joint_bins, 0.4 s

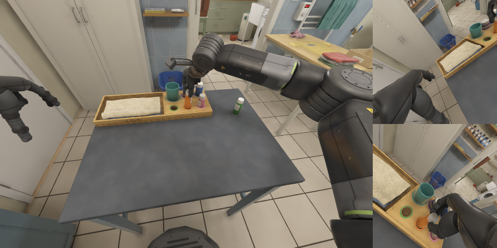R joints 109 30 -91 84 -111 70 -128, 648 -107 113, 0 0 -100, 99 11 0, 18, tips 15 30 124, 24 63 125, 6 63 126, -10 43 56, -22 42 51. L joints 92 68 -47 122 77 -99 47, 457 300 202, 0 0 -100, -100 0 0, 96, tips 15 12 123, 23 -105 124, 6 -106 126, -10 -40 66, -21 -39 60. Torso joints 171. Base. Head -9 37. Camera 170 -12 449, 66 -12 -74, -15 -99 3

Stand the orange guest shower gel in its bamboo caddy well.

125 129 127 129 125 125 130 9 128 128 128 128 128 128 128 127 127 128 128 128 128 128 128 128 128 128 128 128 128 128 255 128 128 128 128 128 128 128 128 128 128 128 128 128 128 128 128 128 128 128 128 128
